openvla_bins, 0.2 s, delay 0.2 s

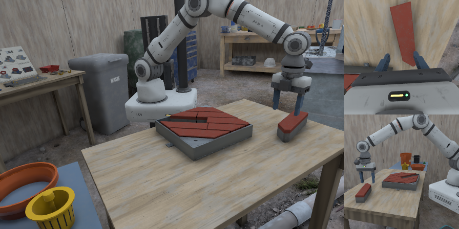R 404 -20 803, 5 91 41, 61 29 -73, 66. Base. Camera 416, -7 -92 -39

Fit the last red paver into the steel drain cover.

131 132 129 128 126 126 153 128 128 128
